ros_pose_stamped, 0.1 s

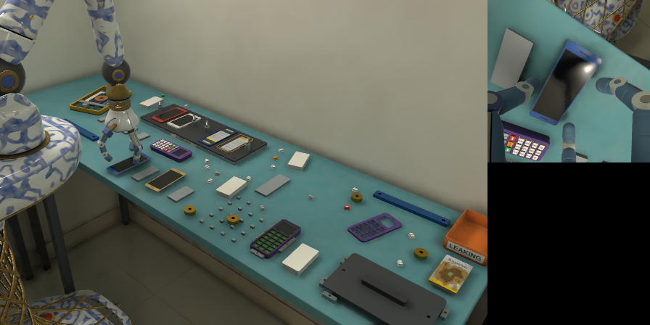R 342 -36 834, 0 0 -100, 3 100 0, 76, tips 0 -46 147, 40 23 147, -40 23 147. Base. Camera -365 -1036 1516, 67 53 -51, 63 -77 2
pose: {position: {x: 0.3423, y: -0.0363, z: 0.8335}, orientation: {x: -0.013, y: -1.000, z: -0.001, w: 0.002}}
gripper: {position: 0.0756}
thumb: {thumb_x: 0.0000, thumb_y: -0.0459, thumb_z: 0.1468}
index: {index_x: 0.0398, index_y: 0.0226, index_z: 0.1465}
middle: {middle_x: -0.0395, middle_y: 0.0231, middle_z: 0.1465}
base: {forward: 0.0000, left: 0.0000, turn_left: 0.000}

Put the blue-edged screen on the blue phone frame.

pose: {position: {x: 0.3424, y: -0.0367, z: 0.8315}, orientation: {x: -0.015, y: -1.000, z: -0.001, w: 0.002}}
gripper: {position: 0.0759}
thumb: {thumb_x: 0.0000, thumb_y: -0.0462, thumb_z: 0.1461}
index: {index_x: 0.0403, index_y: 0.0228, index_z: 0.1465}
middle: {middle_x: -0.0393, middle_y: 0.0225, middle_z: 0.1468}
base: {forward: 0.0001, left: -0.0001, turn_left: 0.000}
